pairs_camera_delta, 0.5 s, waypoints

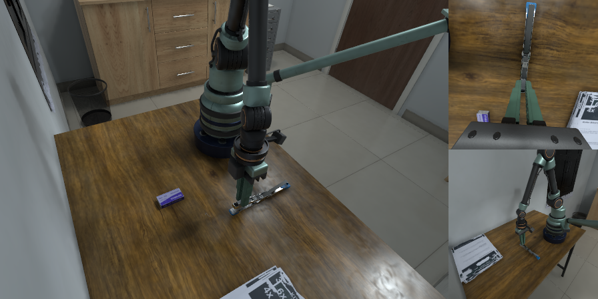R 43 117 648, -6 75 66, 52 59 -62, 9. Camera 552, 6 -75 -66

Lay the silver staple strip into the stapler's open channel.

position x=+0 y=+3 z=+3 rotation rx=+0.1 ry=-0.5 rz=-0.4 grip=+8
